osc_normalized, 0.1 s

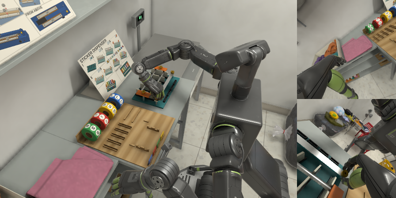R 422 -218 847, 0 -1 -100, -100 1 0, 19, tips 14 30 125, 24 64 126, 6 63 126, -10 40 66, -22 39 60. L 311 440 1019, -1 0 -100, -100 0 1, 96, tips 15 12 123, 21 -106 124, 4 -106 125, -13 -107 122, -28 -104 102. Base. Camera 147 783 1792, 23 -70 -68, -95 -31 0

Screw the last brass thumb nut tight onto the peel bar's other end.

[0.002, 0.001, 0.000, 0.004, -0.005, -0.054, 0.95, -0.001, 0.020, -0.006, 0.000, -0.009, -0.005, 0.000, -0.008, -0.005, 0.000, 0.001, -0.011, 0.005, 0.004, -0.010, 0.000, 0.000, 0.000, 0.000, 0.000, 0.000, -1.00, 0.000, 0.000, 0.000, 0.000, 0.000, 0.000, 0.000, 0.000, 0.000, 0.000, 0.000, 0.000, 0.000, 0.000, 0.000, 0.000, 0.000, 0.000]
